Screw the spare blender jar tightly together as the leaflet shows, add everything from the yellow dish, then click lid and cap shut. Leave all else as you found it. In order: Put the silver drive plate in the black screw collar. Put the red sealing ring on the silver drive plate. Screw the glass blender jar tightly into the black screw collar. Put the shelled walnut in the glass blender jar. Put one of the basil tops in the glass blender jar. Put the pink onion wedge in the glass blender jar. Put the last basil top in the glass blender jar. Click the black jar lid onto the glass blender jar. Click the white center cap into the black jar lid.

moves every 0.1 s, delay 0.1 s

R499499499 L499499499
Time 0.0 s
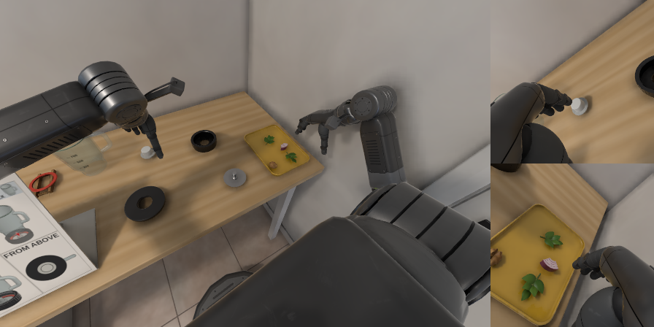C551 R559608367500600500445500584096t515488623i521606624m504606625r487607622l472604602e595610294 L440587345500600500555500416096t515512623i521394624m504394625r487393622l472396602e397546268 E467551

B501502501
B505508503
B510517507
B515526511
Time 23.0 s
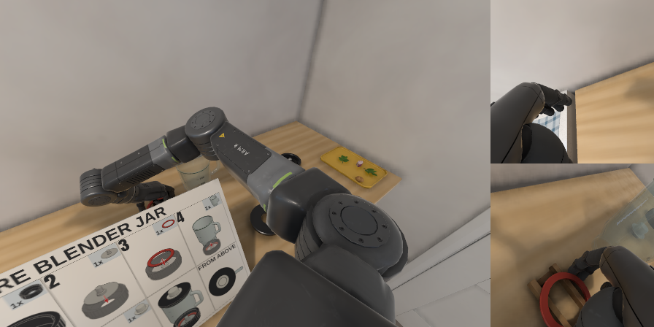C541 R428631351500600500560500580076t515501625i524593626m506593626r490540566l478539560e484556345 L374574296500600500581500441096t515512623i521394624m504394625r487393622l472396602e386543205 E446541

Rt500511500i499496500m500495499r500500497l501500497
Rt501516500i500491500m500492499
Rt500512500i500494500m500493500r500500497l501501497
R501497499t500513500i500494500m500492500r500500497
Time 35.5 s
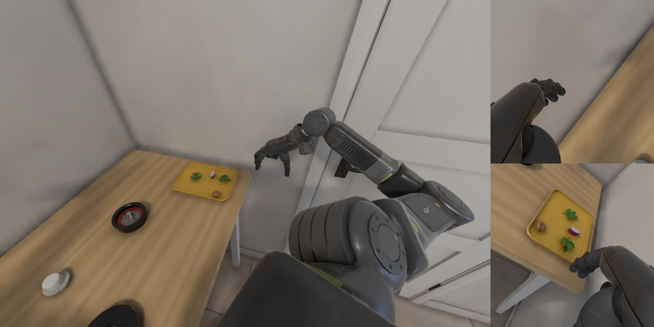C541 R528606370500600500407500537088t515496625i523599626m506598625r490540566l479539560e602581311 L374574298500600500580500440096t515528614i521378615m504378616r487378612l471382591e385544206 E447541

E592517
E618522
E627523
E617521
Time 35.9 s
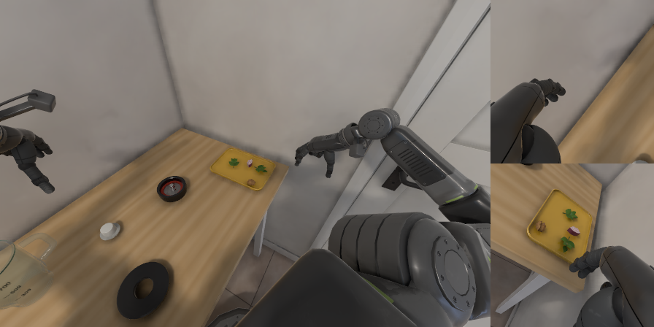C545 R576605353500600500427500568088t515496625i523599626m506598625r490540566l479539560e624579270 L407573341500600500553500415096t515528614i521378615m504378616r487378612l471382591e383542251 E468545

E589516
E554510
hold
hold
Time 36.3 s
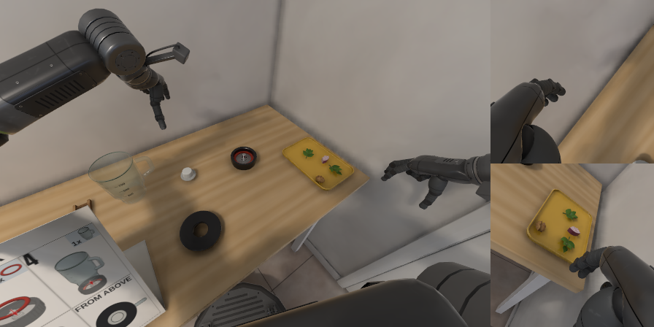C549 R614604319500600500456500590088t515496625i523599626m506598625r490540566l479539560e629578225 L452572369500600500520500402096t515528614i521378615m504378616r487378612l471382591e398541293 E489548

hold
hold
hold
hold
L490502494500494500500
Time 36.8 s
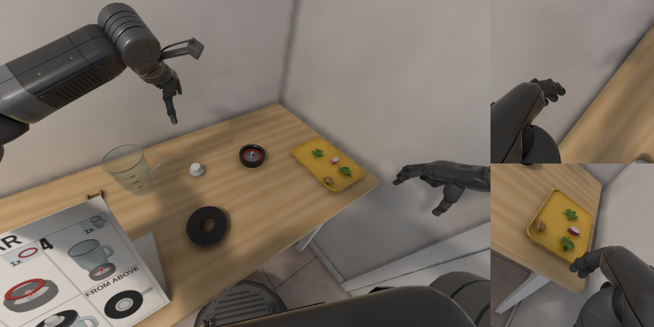C549 R616604317500600500458500591088t515496625i523599626m506598625r490540566l479539560e629578223 L454571370500600500518500402096t515528614i521378615m504378616r487378612l471382591e399541295 E490549

L479506487500487500500
L466510479500478500500
L457512474500471500500
L449515469500466500500
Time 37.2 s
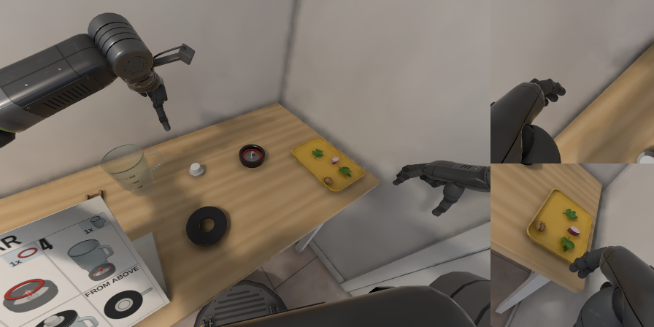C549 R616604317500600500458500591088t515496625i523599626m506598625r490540566l479539560e629578223 L442575362500600500545500410096t515528614i521378615m504378616r487378612l471382591e392543291 E490549

L445516466500465500500e476506478
L446516467499465500500e479499477
L453514471499467500500e483487479
L462511477499473500500e488484483
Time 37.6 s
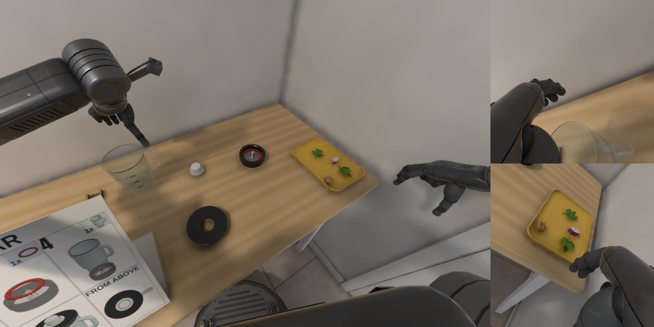C549 R616603317500600500458500591088t515496625i523599626m506598625r490540566l479539560e630578223 L422581349500600500581500442096t515528614i521378615m504378616r487378611l471382591e384542281 E490549

L472507483500481500500e491487486
L485504491499491500500
L494501497
L498500500
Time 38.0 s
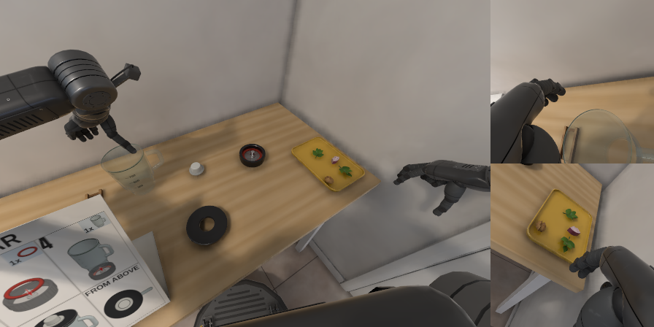C549 R616603317500600500458500591088t515496625i523599626m506598625r490540566l479539560e630578223 L414583344501600500590500457096t515528614i521378615m504378616r487378611l471382591e381539278 E490549

hold
L499502500
L500509499500499500500
L500519498
L500526499
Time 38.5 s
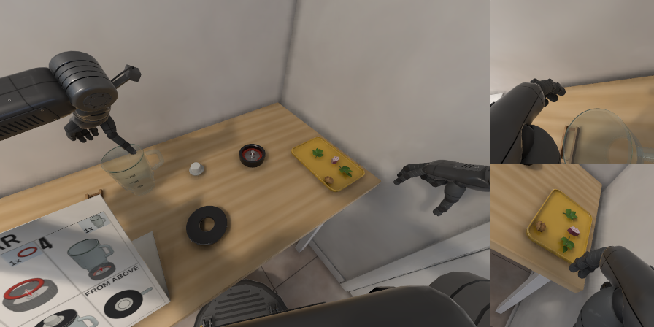C549 R616603317500600500458500591088t515496625i523599626m506598625r490540566l479539560e629578223 L414586344500600500590500457096t515528614i521378615m504378616r487378611l471382591e381541278 E490549

L499529500500500501500
L499527500
L499523500500500500500
L499516500
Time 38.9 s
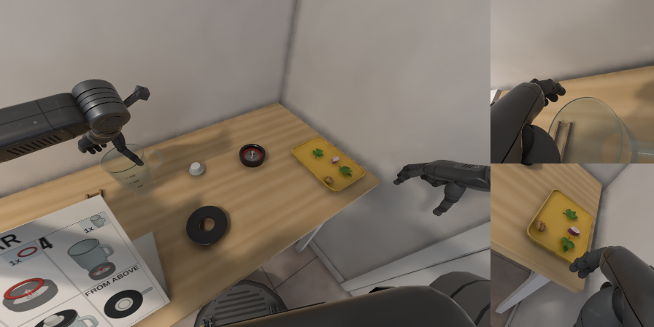C549 R616603317500600500458500591088t515496625i523599626m506598625r490540566l479539560e630578223 L415597344499600500590501457096t515528614i521378615m504378616r487378611l471382591e381546278 E490549

L498511500e500502500
L499506500
hold
hold
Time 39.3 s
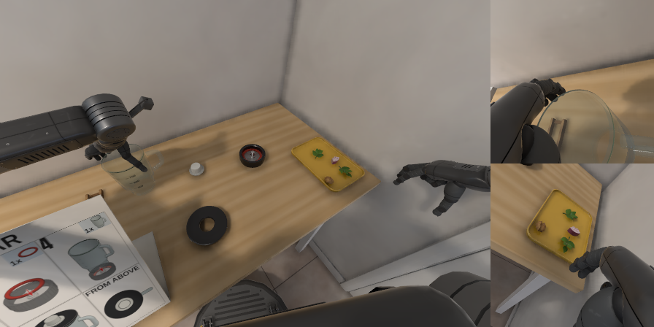C549 R616603317500600500458500591088t515496625i523599626m506598625r490540566l479539560e629578223 L415601344500600500590500457096t515528614i521378615m504378616r487378611l471382591e381547278 E490549

hold
Lt500497502i500506503m500503502r500502502l500502502
Lt500495504i500508505m500505504r500504503l500504504
Lr500504503l500504504
Li500505503m500505503r500505503l500505504
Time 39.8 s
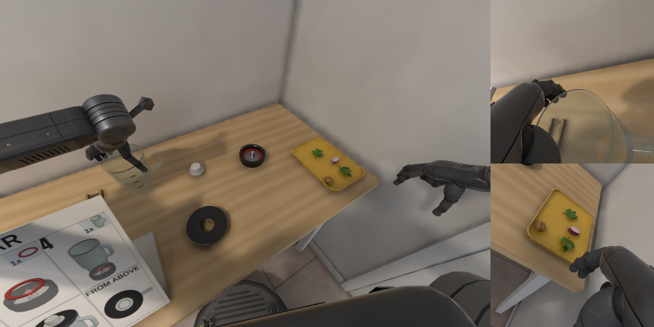C549 R616603317500600500458500591088t515496625i523599626m506598625r490540566l479539560e629578223 L415601344500600500590500457096t515525616i521384618m504382619r488381614l471384594e381547278 E490549

Lt500498501i500500499m500506504r500504503l500505504
Lt500498500i500499499m500505503r500504503l500505503
Lt500496501m500505503r500504503l500505504
Lt500496502m500506503r500505503l500505504
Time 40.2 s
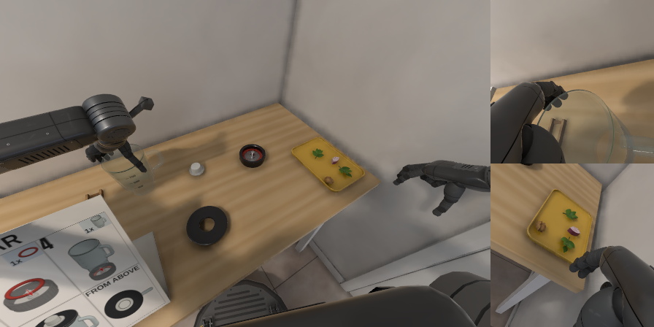C549 R616603317500600500458500591088t515496625i523599626m506598625r490540566l479539560e629578223 L415601344500600500590500457096t515521618i521384618m504388623r488386618l472391599e381547278 E490549

Lt500497502m500505502r500505503l500505503
Lt500498502m500505501r500506503l501505503
Lt500496503m500501500r500506502
Lt500486504i500507503m500504501r500502501l500499500
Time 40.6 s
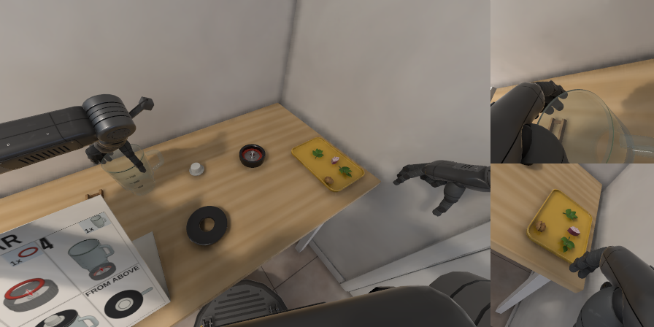C549 R616603317500600500458500591088t515496625i523599626m506598625r490540566l479539560e629578223 L415601344500600500590500457096t515519620i521384618m504392625r488393621l472397603e381547278 E490549

Lt501469505i500514505m500509501
Lt502456504i499521506m500515502
L498499501t501463503i499520506m500517502
L498493501t501466502i499521506m500519502
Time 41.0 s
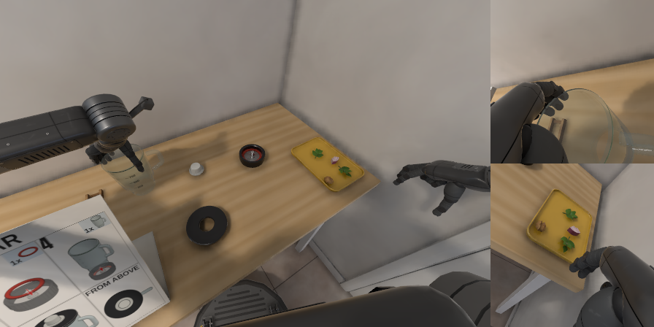C549 R616603317500600500458500591088t515496625i523599626m506598625r490540566l479539560e629578223 L415601344500600500590500457096t515509622i521387619m504391625r488394622l472397603e381547278 E490549

L498484501m500520502r500501500
L504470503500501500500t500467502
L513460505501503500500i499522506r500506501
L532463511500507500500e517475517
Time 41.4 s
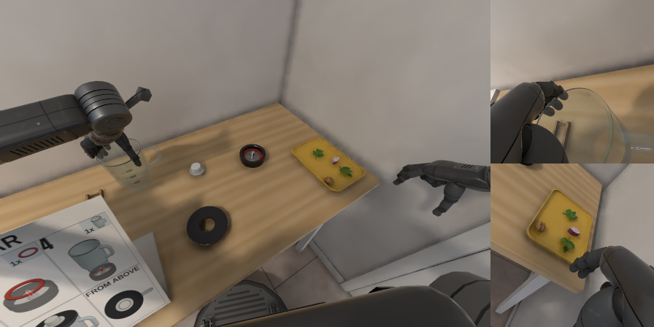C549 R616603317500600500458500591088t515496625i523599626m506598625r490540566l479539560e630578223 L417591345500600500590500456096t516508623i521386618m503390625r487394622l472397603e382543279 E490549

L548472516500511500500t498467502m502522502e528471526
L559483521500514500500e535481532
L562491522500515500500e537491532
L563497522500515500500t496466501e541496532
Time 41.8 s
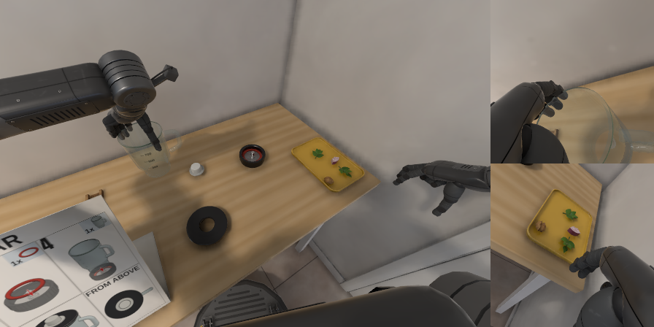C549 R616604317500600500458500591088t515496625i523599626m506598625r490540566l479539560e629578223 L439584352499600499580500440096t517510623i521385618m504390625r487395622l472397603e395536291 E490549

L563497521501515499500e543496529
L563498521501515499500e544497526
L562497521501515499500e545498523
L561498521501514499500t495468501i499525508m502524502e548500521
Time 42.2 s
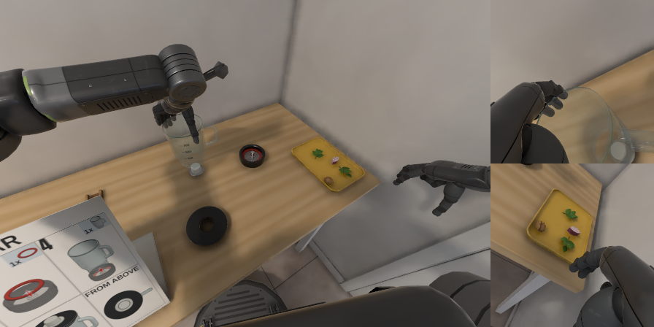C549 R616604317500600500458500591088t515496625i523599626m506598625r490540566l479539560e629578223 L465584361499600499566500425096t516508623i521385618m504389625r487394622l472397603e413534302 E490549

L563499522501515499500e549503518
L562500521501515499500e552505516
L561501520501515499500e552509513
L556501519501514499500
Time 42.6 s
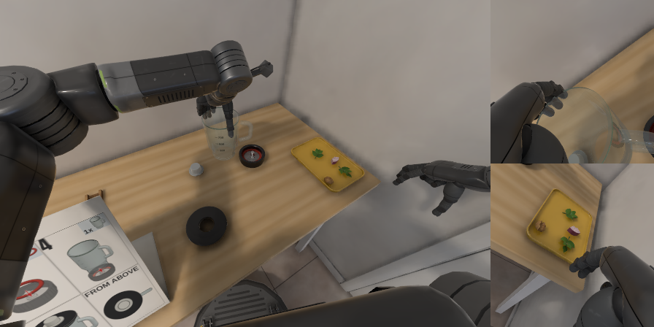C549 R616604317500600500458500591088t515496625i523599626m506598625r490540566l479539560e629578223 L491585370500600499549499413096t515508623i521384618m504389625r487394622l472397603e434536309 E490549

L548501517501514499500
L537501513501511500500t495469501i499527508r501506502
L527501509501507500500
L513499505501504499500
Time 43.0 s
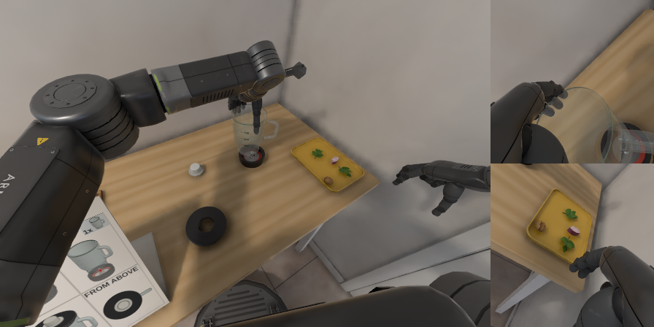C549 R615604317500600500458500591088t515496625i523599626m506598625r490540566l479539560e629578223 L508586375499600499534500406096t515508623i522384618m504389625r487394622l472397603e449539310 E490549

L503498502
hold
hold
Lt496471501
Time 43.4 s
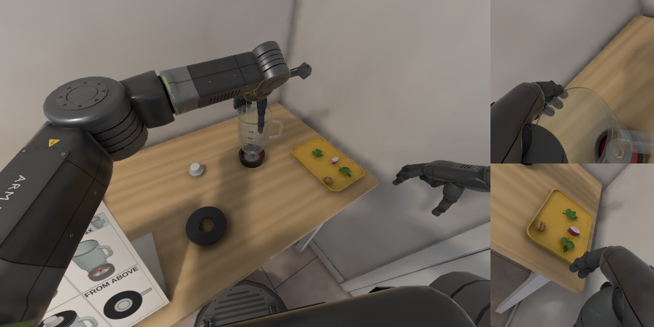C549 R615604317500600500458500591088t515496625i523599626m506598625r490540566l479539560e629578223 L509586376500600500533500406096t515508623i522384618m504389625r488394622l472397603e449540310 E490549

Rt500496499i500505498m500502499r500500501
Rt499485495i499516492m499511496r499500512l501500505
Rt499476490i498524487m499518493r497523541l499507530 L499498499
Rt501474484i498523485m498525486r494565545l494541545
Rt500483487i499516489m498518490r498586521l489578522 Li498528507r501507502
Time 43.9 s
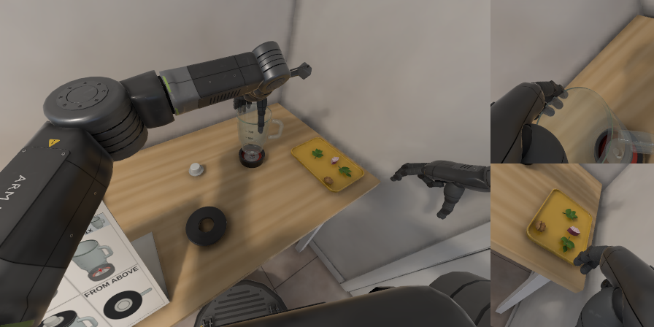C549 R615604317500600500458500591096t515476618i522619616m506613620r488550598l479540581e629578223 L509586376500600500533500406096t515508623i522384618m504389625r488394622l472397603e449540310 E490549

Rt498493493m499513491r501559499l489575492
Rt499498496r503524492l497543479
Rr501511494l501514488
Rt501502501i500495503m500496503r500502501l504499502
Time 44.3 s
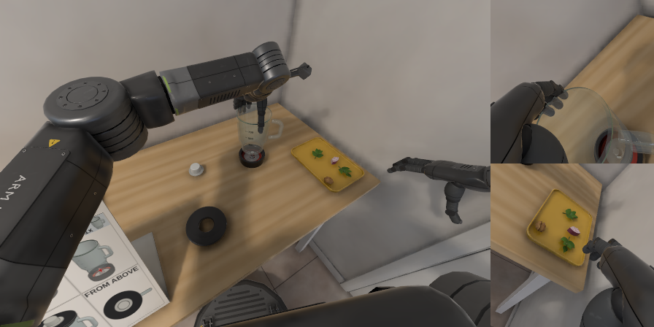C549 R615604317500600500458500591096t514464607i521630608m504630609r488624608l468623586e629578223 L509586376500600500533500406096t515508623i522385618m504389625r488394622l472397603e449540310 E490549

Rt501508507i500493505m500490508r500498503 L498500498
Rt500510509m500495505r500495504l502495505 L497502496501499499500
Rt500505505i500496504m500495504r500495504l501496504 L497505495
Ri500496503m500497502r500495504 L497508496502500499500t497471501i497527507m502525502r501508502
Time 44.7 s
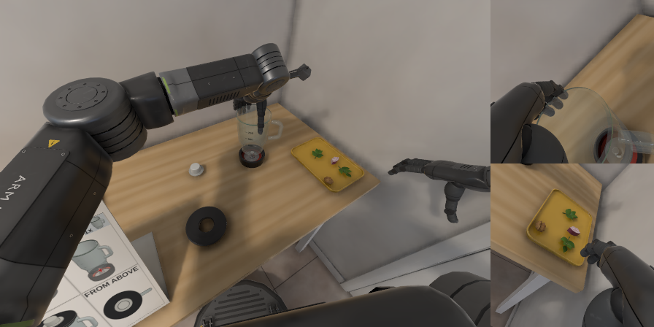C549 R615604317500600500458500591096t515472614i521623612m504623615r488624610l471618591e629578223 L509588375501600500534500406096t515508623i522385618m504389625r488394622l472397603e448541310 E490549

Ri500496503m500497502 L498512498
Rt500501500 L499515499e502506500
Ri500501500 L500514499e504506501
Rt500503501i500498501m500498501 L500511499e504505501
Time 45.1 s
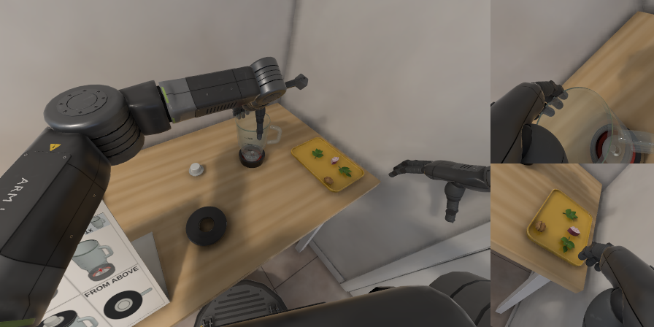C549 R615604317500600500458500591096t515473615i521619616m504620617r488620614l472616593e629578223 L509594375501600502533501406096t515508623i521385618m504389625r488394622l472397603e447543310 E490549

Rt500501501i500499501m500500501 Le501504500
L498506498
hold
hold
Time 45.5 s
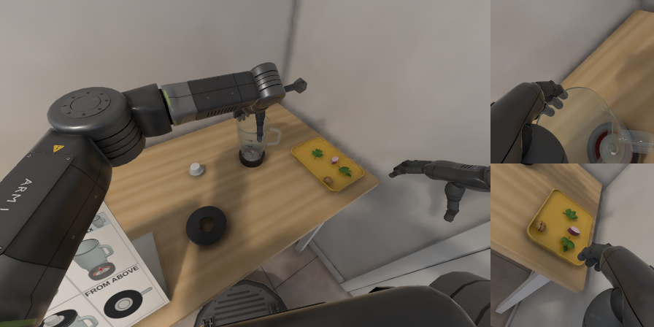C549 R615604317500600500458500591096t515475616i521619616m504620618r488619614l472616593e629578223 L509594375501600502533502406096t515508623i521385618m504389625r488394622l472397603e447544311 E490549

L499506499
Le505489499
Le507478498
Le508473496
Le511473495
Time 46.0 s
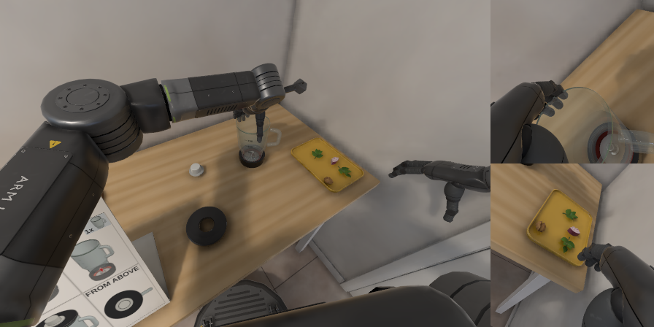C549 R615604317500600500458500591096t515475616i521619616m504620618r488619614l472616593e629579223 L509594375501600502533501406096t515508623i521385618m504389625r488394622l472397603e449536310 E490549

Le512474494
Le515475493
Le518477492
Le514484494
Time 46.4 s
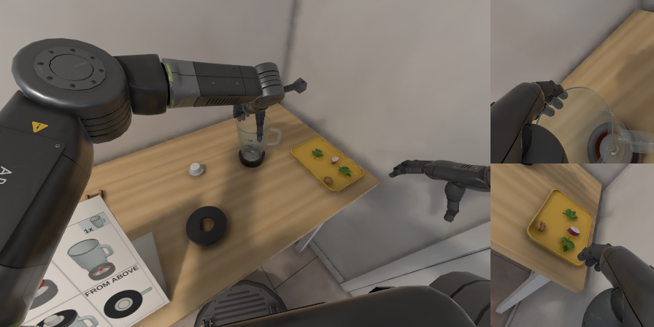C549 R615604317500600500458500591096t515475616i521619616m504620618r488619614l472616593e629578223 L509594376501600502533501406096t515508623i521385618m504389625r488394622l472397603e452526307 E490549

hold
hold
hold
hold
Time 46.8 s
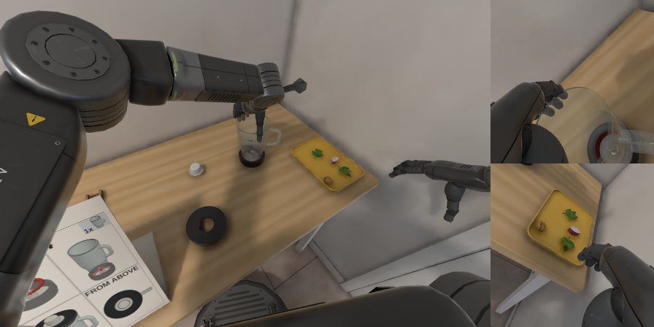C549 R615604317500600500458500591096t515475616i521619616m504620618r488619614l472616593e629578223 L509594376501600502533501406096t515508623i521385618m504389625r488394622l472397603e454523306 E490549

L498506498500512500500e485509505
L497506498499526500500e464519508
L495506499499540500500e449528508
L493506500500547500500e453526505
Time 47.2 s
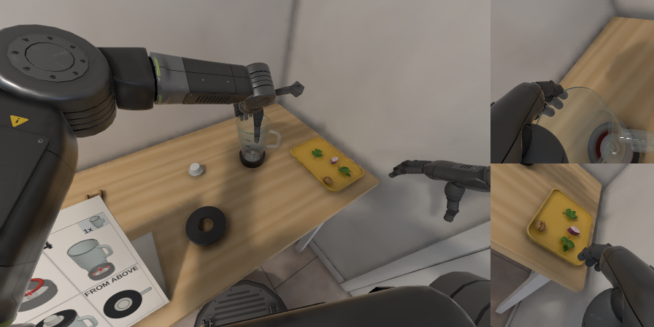C549 R615604317500600500458500591096t515475616i521619616m504620618r488619614l472616593e628578223 L509594375501600501503500400096t516509623i521385618m504389625r488394622l472397603e442528308 E490549

L493506501500548499500e461524502
L494506501500544499500e471525501
L495506502500541499500e481529502
L495506503500539500500e491530503
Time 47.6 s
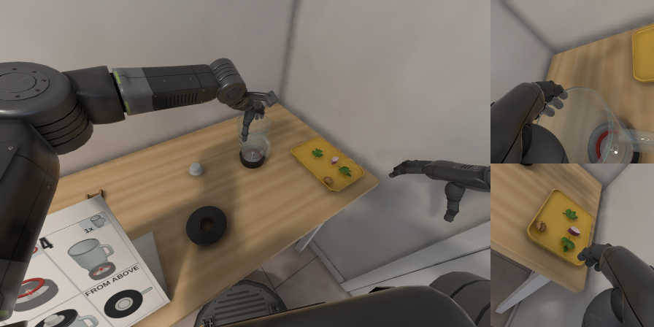C549 R616604317500600500458500591096t515475616i521619616m504620618r488619614l472616593e629578223 L508594375502600500443501418096t516509623i521385618m504389625r488394622l472397603e430537309 E490549

L495506504500539500500e499536503
L495506503500538499500e508538504
L496506503499535499500
L497506502499524499500
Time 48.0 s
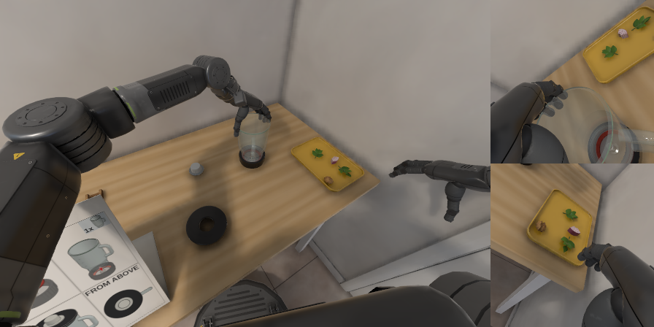C549 R616603317500600500458500591096t515475616i521619616m504620618r488619614l472616593e629578223 L507594376501600499410501457096t516509623i521385618m504389625r488395622l472397603e433549310 E490549

L498506501500512499500
hold
Lt495470501r502507502
hold
L497500501
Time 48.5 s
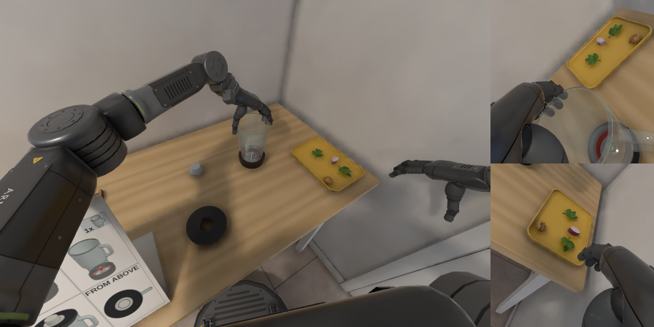C549 R616603317500600500458500591096t515475616i521619616m504620618r488619614l472616593e629578223 L507594376501600499406501466096t516509623i521385618m504389625r488394622l472397603e435551311 E490549

L497492501
L498486500499497499500
L499480499500492499500
L498480495500484500500
